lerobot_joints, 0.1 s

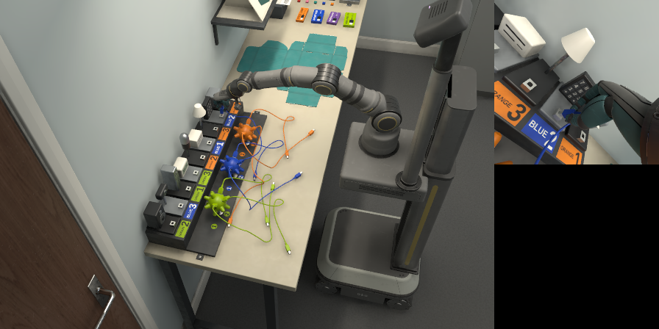R joints -14 48 -24 70 17 24 -7, 686 -18 124, 8 -12 -99, 99 -6 9, 2, tips 12 29 105, 13 50 106, 6 38 54. Torso joints 573. Base. Camera 105 1312 1491, 23 -60 -77, -96 -27 -7
{"j1.pos": -14.3, "j2.pos": 47.6, "j3.pos": -23.7, "j4.pos": 70.0, "j5.pos": 17.0, "j6.pos": 23.5, "j7.pos": -7.1, "grip.pos": 2, "thumb_x.pos": 12.3, "thumb_y.pos": 29.3, "thumb_z.pos": 104.7, "index_x.pos": 13.1, "index_y.pos": 49.6, "index_z.pos": 105.7, "middle_x.pos": 5.8, "middle_y.pos": 37.9, "middle_z.pos": 53.6, "t1.pos": 573.4, "forward.pos": 0.0, "left.pos": 0.0, "turn_left.pos": 0.0}

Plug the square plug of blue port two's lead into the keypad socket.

{"j1.pos": -21.5, "j2.pos": 53.2, "j3.pos": -33.1, "j4.pos": 63.0, "j5.pos": 10.8, "j6.pos": 31.6, "j7.pos": -0.1, "grip.pos": 0, "thumb_x.pos": 13.3, "thumb_y.pos": 39.3, "thumb_z.pos": 101.6, "index_x.pos": 15.1, "index_y.pos": 39.6, "index_z.pos": 102.7, "middle_x.pos": 5.8, "middle_y.pos": 38.0, "middle_z.pos": 53.5, "t1.pos": 573.4, "forward.pos": 0.0, "left.pos": 0.1, "turn_left.pos": 0.0}
